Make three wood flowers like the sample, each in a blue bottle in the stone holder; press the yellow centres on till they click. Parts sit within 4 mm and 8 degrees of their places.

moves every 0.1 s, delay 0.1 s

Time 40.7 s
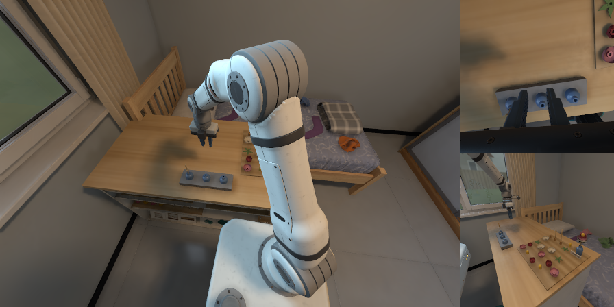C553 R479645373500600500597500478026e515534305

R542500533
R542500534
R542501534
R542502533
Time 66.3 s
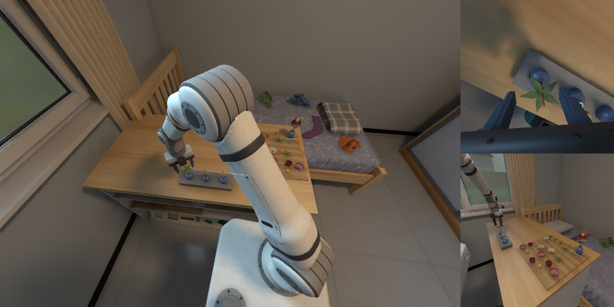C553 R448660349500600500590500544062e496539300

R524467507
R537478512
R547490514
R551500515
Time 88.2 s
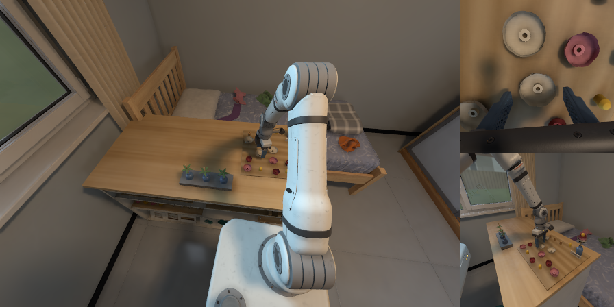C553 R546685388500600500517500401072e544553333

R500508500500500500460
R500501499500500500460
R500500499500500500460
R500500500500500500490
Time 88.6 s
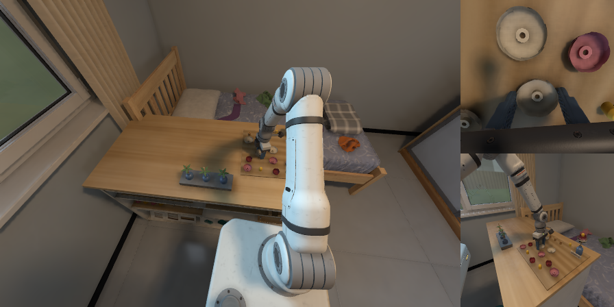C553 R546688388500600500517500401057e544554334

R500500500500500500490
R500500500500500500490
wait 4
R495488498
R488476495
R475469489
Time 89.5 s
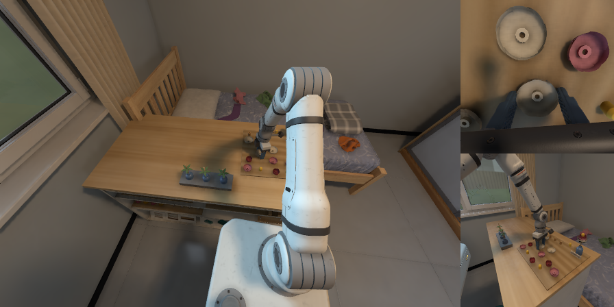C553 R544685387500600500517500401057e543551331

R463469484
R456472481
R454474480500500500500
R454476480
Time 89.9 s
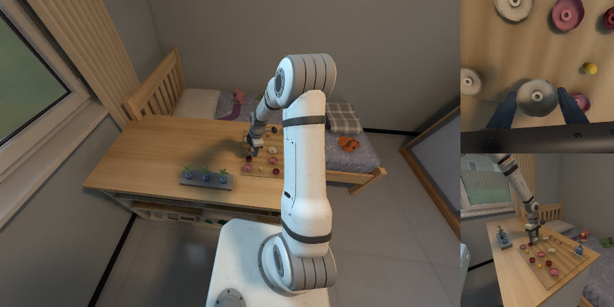C553 R529673381500600500517500401057e533541321

R453477480
R453478479
R452478479
R452480479
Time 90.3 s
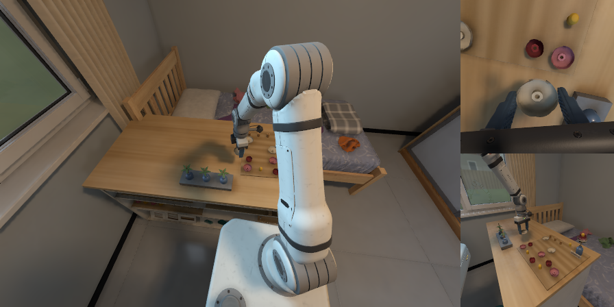C553 R509663372500600500517500401057e524535311

R452481479
R451482479
R451483479
R450485479
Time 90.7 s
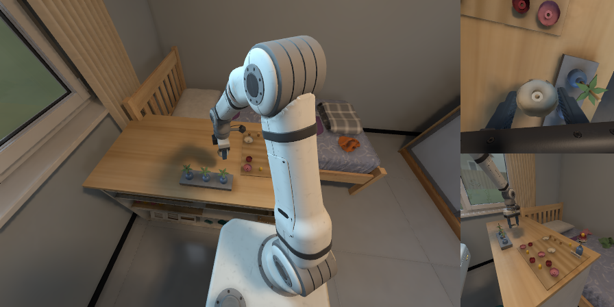C553 R488655364500600500517500401057e516532303

R450487479
R450490478
R451494479
R460503483
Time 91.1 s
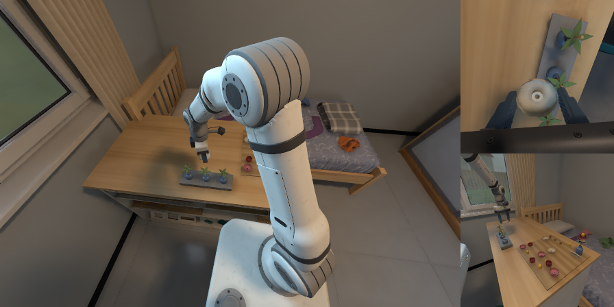C553 R466650355500600500517500401057e507532298

R473511488
R487509494
hold
hold
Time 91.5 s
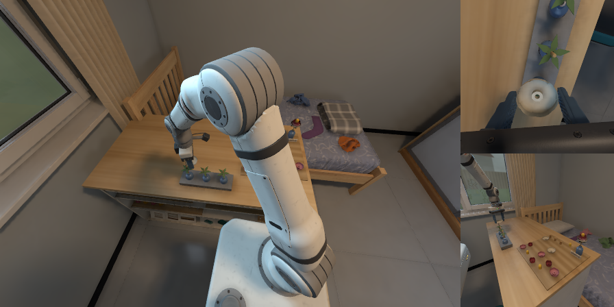C553 R456653351500600500517500401057e503534298

hold
R494501499
R488502498
R485504498
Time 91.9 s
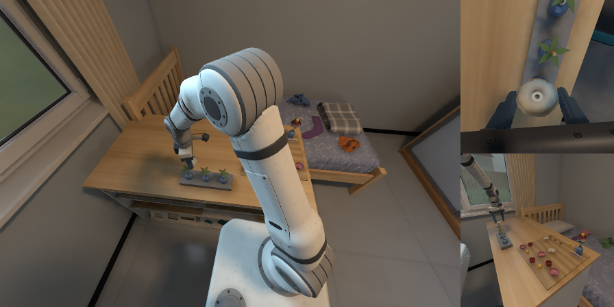C553 R455653350500600500517500401057e501535298

R486504497
R489505498
R493505499
R497505499
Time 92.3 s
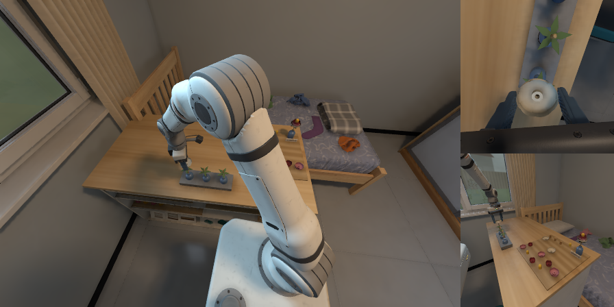C553 R450654350500600500517500401057e499536299

R500505499
R500505500
R500505500
R500503500
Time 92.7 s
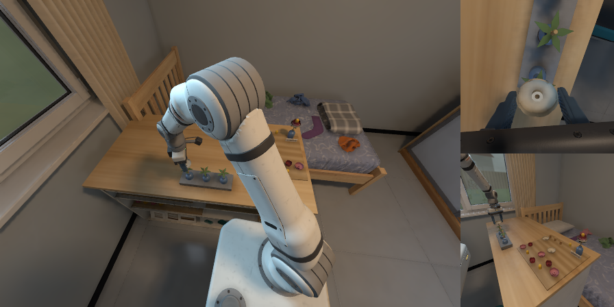C553 R449657350500600500517500401057e498538300

hold
hold
R500511500
R500520500500500500511
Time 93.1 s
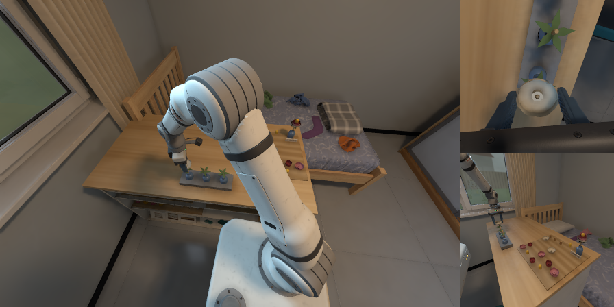C553 R449658350500600500517500401057e497539301

R500517500
hold
R500500500
R500500500
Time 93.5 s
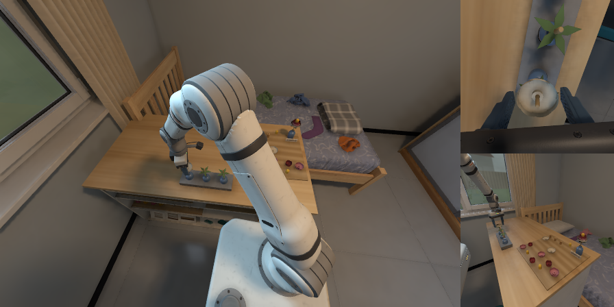C553 R449663350500600500517500401068e495540302

hold
hold
hold
hold
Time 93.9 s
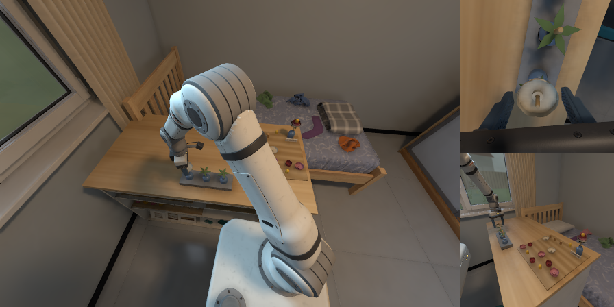C553 R449664350500600500517500401068e495541302

R500486500
R503474502500500500504
R516475512500498500500
R530486524500497500500
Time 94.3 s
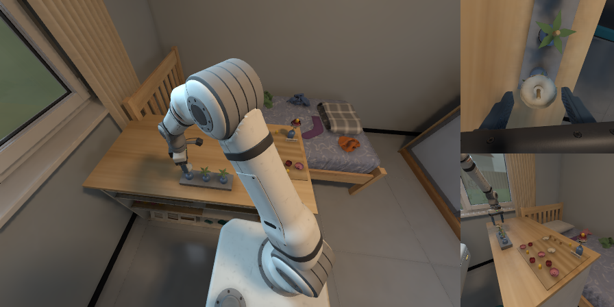C553 R452656352500600500518500402068e499537301

R538498533500496500500
R541504534500495500500
R542508534500495500500
R542510534500496499500
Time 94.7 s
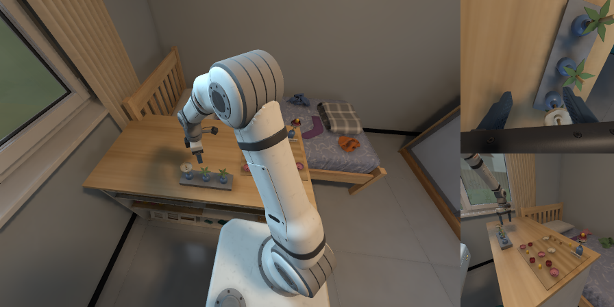C553 R466656364499600500524500403072e505537305

R541512534500496499500
R541512534500495500500
R541513534501495500500
R541513533501495499500
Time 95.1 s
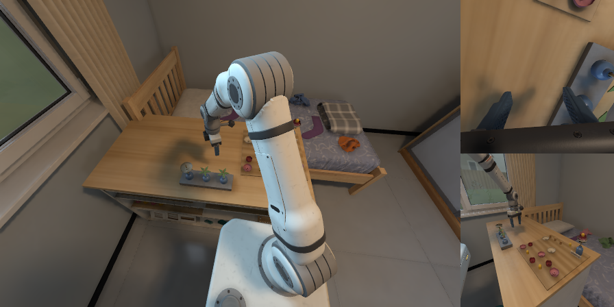C553 R486662380499600500531500405072e514542316

R540514533500495499500
R541514533500495500500
R541515533500496500500
R541515533501496500500
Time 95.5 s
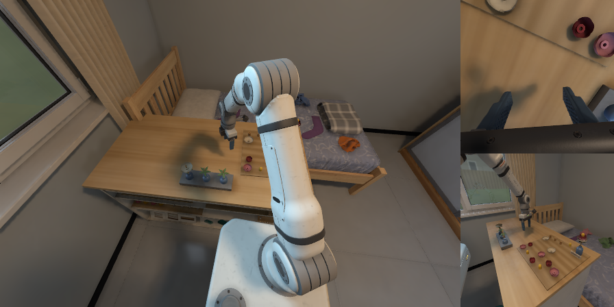C553 R504668393500600499538500407072e522548326

R540516533501495500500
R540517533500495499500
R539518532500495499500
R537519531501495500500
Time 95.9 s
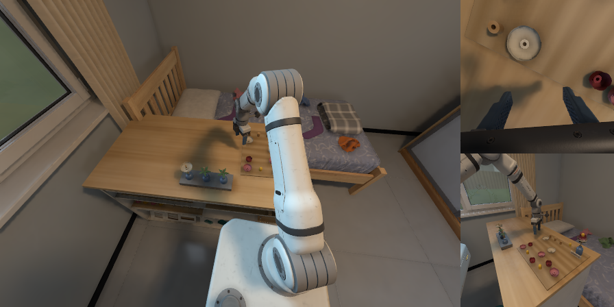C553 R521675407500600499544499410072e531558336

R531518525501496500500
R523517518500496500500
R511510509
R503503503
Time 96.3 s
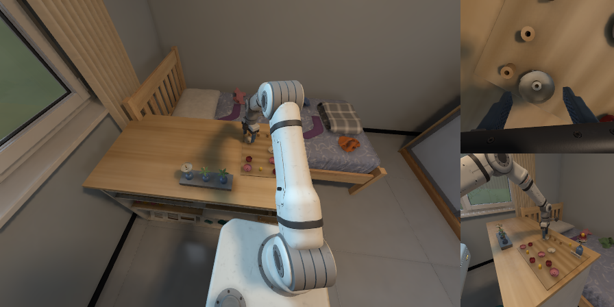C553 R531682415499600499549499413072e536567342

R500499500
hold
R500502500
R500510500
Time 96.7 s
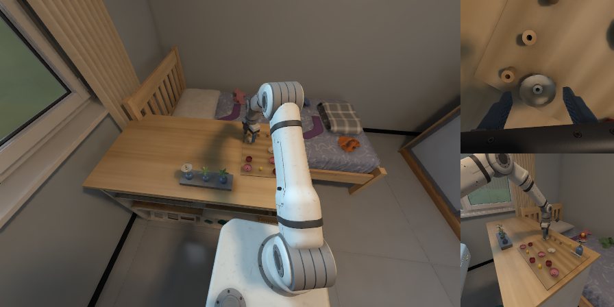C553 R531682415500600500549500413072e536567342

R500518499500500500460
R500516499500500500460
R500508500501500500460
R500501500501500500460
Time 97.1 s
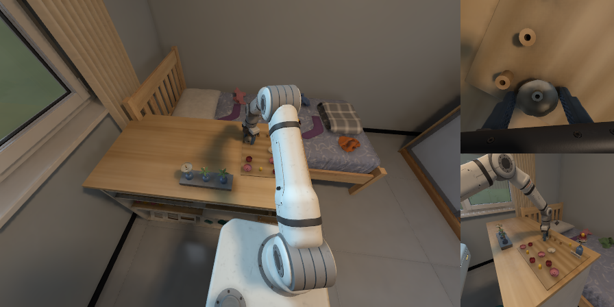C553 R532688415500600500549500413058e536570344

R500500499500500500490
R500501500500500500490
R500500500500500500490
hold
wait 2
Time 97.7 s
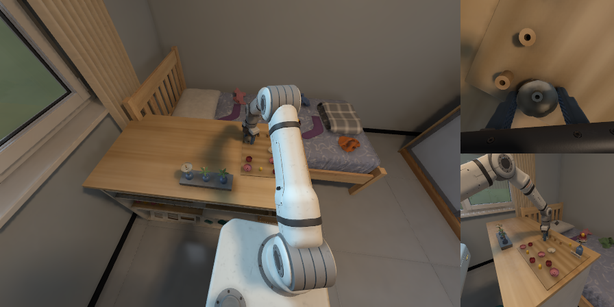C553 R531688415500600500549500413057e536570344

hold
R500489500
R498476498
R491467489
R483466478
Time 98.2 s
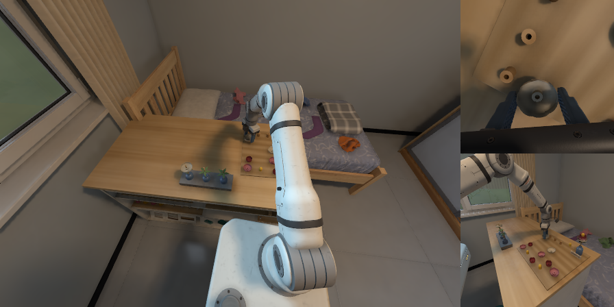C553 R530680413500600500549501413057e535564340

R476470470
R473475466
R471479464
R470480463
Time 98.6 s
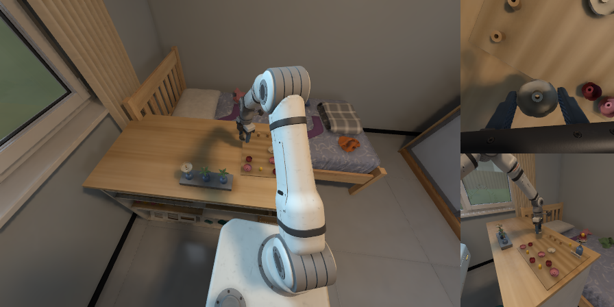C553 R519669400500600501549501413057e530550330

R470482462
R470483462
R470484462
R469484462
